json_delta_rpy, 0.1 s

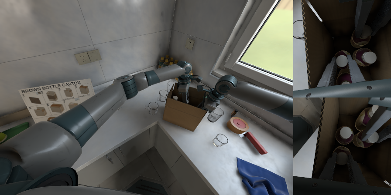R 579 -208 145, 5 19 -98, 97 -25 0, 32. L 673 -154 142, -7 -29 -95, -97 25 0, 32. Base. Head 12 46. Camera 136 14 699, 68 14 -72, 21 -98 0

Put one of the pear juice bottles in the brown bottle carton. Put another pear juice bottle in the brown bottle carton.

{"right": {"position": {"x": -0.1, "y": 0.3, "z": -1.0}, "rotation": {"roll": -0.3, "pitch": -0.2, "yaw": 0.1}, "grip": 0.36}, "left": {"position": {"x": 0.0, "y": -0.4, "z": -1.9}, "rotation": {"roll": -0.4, "pitch": -0.1, "yaw": 0.0}, "grip": 0.36}}
